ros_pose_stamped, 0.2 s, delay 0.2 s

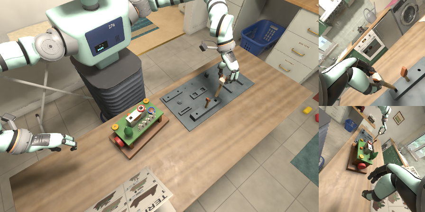R 429 -392 189, 0 0 -100, 53 85 0, 29, tips 12 18 104, 20 60 105, 5 60 105. L 614 219 193, 2 -4 -100, -99 11 -3, 21, tips 13 -21 104, 20 -54 106, 5 -54 105. Base. Camera 767 -285 699, -40 37 -84, 69 73 -1
right_pose: {position: {x: 0.4286, y: -0.3917, z: 0.1893}, orientation: {x: -0.274, y: -0.962, z: -0.001, w: 0.002}}
right_gripper: {position: 0.0293}
right_thumb: {thumb_x: 0.0122, thumb_y: 0.0182, thumb_z: 0.1043}
right_index: {index_x: 0.0203, index_y: 0.0603, index_z: 0.1055}
right_middle: {middle_x: 0.0050, middle_y: 0.0600, middle_z: 0.1053}
left_pose: {position: {x: 0.6138, y: 0.2190, z: 0.1933}, orientation: {x: 0.667, y: -0.745, z: 0.021, w: 0.004}}
left_gripper: {position: 0.0209}
left_thumb: {thumb_x: 0.0130, thumb_y: -0.0210, thumb_z: 0.1044}
left_index: {index_x: 0.0202, index_y: -0.0545, index_z: 0.1055}
left_middle: {middle_x: 0.0050, middle_y: -0.0544, middle_z: 0.1053}
base: {forward: 0.0000, left: 0.0000, turn_left: 0.000}

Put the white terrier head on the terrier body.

right_pose: {position: {x: 0.4284, y: -0.3923, z: 0.1892}, orientation: {x: -0.274, y: -0.962, z: -0.002, w: 0.002}}
right_thumb: {thumb_x: 0.0122, thumb_y: 0.0180, thumb_z: 0.1043}
right_index: {index_x: 0.0203, index_y: 0.0603, index_z: 0.1054}
left_pose: {position: {x: 0.5836, y: 0.1501, z: 0.2523}, orientation: {x: 0.682, y: -0.731, z: 0.017, w: -0.005}}
left_gripper: {position: 0.0061}
left_thumb: {thumb_x: 0.0141, thumb_y: -0.0377, thumb_z: 0.0997}
left_index: {index_x: 0.0190, index_y: -0.0466, index_z: 0.1032}
left_middle: {middle_x: 0.0046, middle_y: -0.0470, middle_z: 0.1021}
base: {forward: 0.0001, left: 0.0000, turn_left: 0.000}
